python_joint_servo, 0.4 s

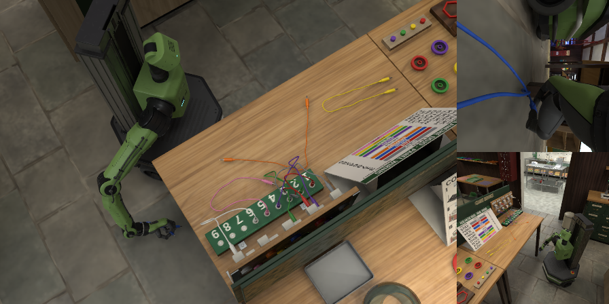R joints -49 49 61 57 -27, 175 -497 45, 74 -25 -62, 37 93 7, 0, tips 18 36 106, 19 59 109, 7 45 63, -10 42 56. Torso joints 42. Base. Camera 719 -896 2512, -16 33 -93, 96 29 -6
arm.servo_j([-0.847, 0.859, 1.071, 0.994, -0.472])
arm.gripper.move(0.000)
arm.move_thumb(0.018, 0.036, 0.106)
arm.move_index(0.019, 0.059, 0.109)
arm.move_middle(0.007, 0.045, 0.063)
arm.move_ring(-0.010, 0.042, 0.056)
torso.move(0.042)
base.move(0.000, 0.000, 0.000)

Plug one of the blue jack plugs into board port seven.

arm.servo_j([-0.872, 1.015, 1.023, 1.019, -0.067])
arm.move_thumb(0.018, 0.041, 0.103)
arm.move_index(0.019, 0.053, 0.105)
arm.move_ring(-0.010, 0.043, 0.056)
